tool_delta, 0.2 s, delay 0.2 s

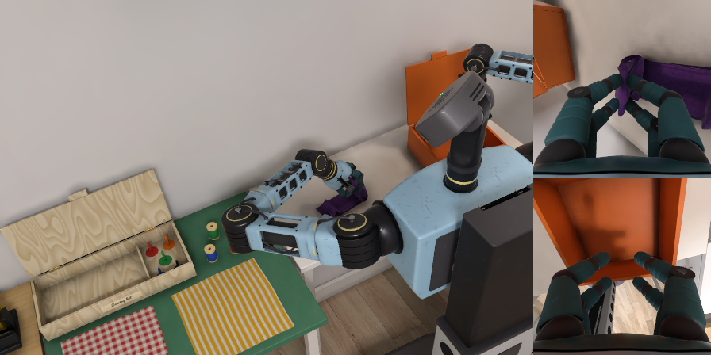R 463 1087 1283, 0 100 -1, 99 0 14, 28, tips 19 -22 131, 19 22 131, -19 22 131, -19 -22 131. L 119 1182 1176, 55 77 33, -67 64 -37, 1, tips 18 11 130, 19 -6 132, -19 -9 133, -19 9 132. Base. Camera 2042, -8 69 72, 99 12 0

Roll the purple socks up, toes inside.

R500500500500500500501t500500500i500500499m500500500r500500500 L496530509519491488499t501469480i500543460m500547458r500455461 B500500500
